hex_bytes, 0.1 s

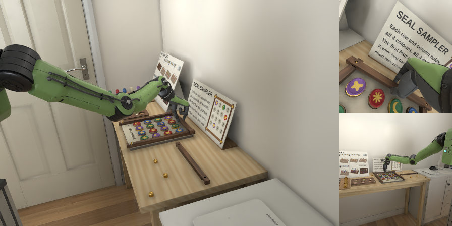R 23 521 1161, -1 100 0, 96 1 28, 5, tips 15 32 124, 16 60 126, 6 45 63, -10 38 58. Base. Camera 561, -3 39 92, 100 7 0

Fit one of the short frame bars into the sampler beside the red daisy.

8037FD7FD7FC80F80CFFF800800800800800800800800800800800800800800800
